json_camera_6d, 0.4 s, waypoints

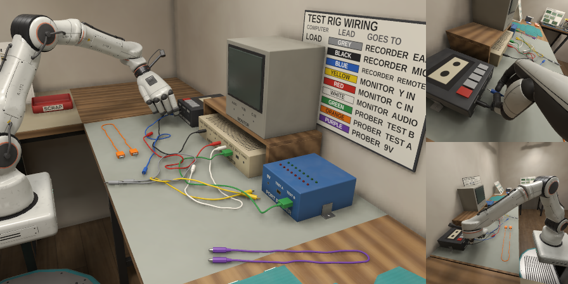R -154 -107 1453, 34 77 54, 45 37 -81, 0, tips 24 54 154, 26 79 157, 9 65 88, -14 61 79, -32 60 71. Base. Camera 519, 0 -92 -40
{"arm": {"position": [-0.154, -0.107, 1.453], "rotation": [0.825, -0.520, 0.222, 0.450, 0.367, -0.814], "gripper": 0.000, "thumb": [0.024, 0.054, 0.154], "index": [0.026, 0.079, 0.157], "middle": [0.009, 0.065, 0.088], "ring": [-0.014, 0.061, 0.079], "little": [-0.032, 0.060, 0.071]}, "base": [0.000, 0.000, 0.000]}

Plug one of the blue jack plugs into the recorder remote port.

{"arm": {"position": [-0.149, -0.107, 1.454], "rotation": [0.858, -0.446, 0.255, 0.437, 0.374, -0.818], "gripper": 0.000, "thumb": [0.027, 0.067, 0.148], "index": [0.028, 0.067, 0.150], "middle": [0.009, 0.065, 0.088], "ring": [-0.014, 0.061, 0.080], "little": [-0.031, 0.060, 0.071]}, "base": [0.000, 0.000, 0.000]}
